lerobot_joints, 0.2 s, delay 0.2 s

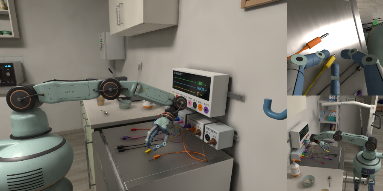R joints 103 82 31 -17 109 -153, -250 -514 45, -21 70 -68, 73 58 37, 26, tips 0 -21 147, 18 11 147, -18 11 147. Torso joints 281. Base. Camera -953 -197 483, 90 -36 -24, -37 -93 0
{"j1.pos": 103.3, "j2.pos": 81.5, "j3.pos": 31.5, "j4.pos": -17.0, "j5.pos": 109.0, "j6.pos": -152.5, "grip.pos": 19, "thumb_x.pos": 0.0, "thumb_y.pos": -21.0, "thumb_z.pos": 146.6, "index_x.pos": 18.2, "index_y.pos": 10.5, "index_z.pos": 146.7, "middle_x.pos": -18.4, "middle_y.pos": 10.8, "middle_z.pos": 146.7, "t1.pos": 281.2, "forward.pos": 0.0, "left.pos": 0.0, "turn_left.pos": 0.0}

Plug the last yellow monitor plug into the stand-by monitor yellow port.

{"j1.pos": 101.4, "j2.pos": 76.5, "j3.pos": 44.2, "j4.pos": -16.8, "j5.pos": 97.9, "j6.pos": -152.5, "grip.pos": 13, "thumb_x.pos": 0.0, "thumb_y.pos": -15.9, "thumb_z.pos": 145.4, "index_x.pos": 12.2, "index_y.pos": 6.8, "index_z.pos": 144.5, "middle_x.pos": -12.4, "middle_y.pos": 7.1, "middle_z.pos": 144.4, "t1.pos": 281.2, "forward.pos": -0.1, "left.pos": 0.0, "turn_left.pos": 0.0}
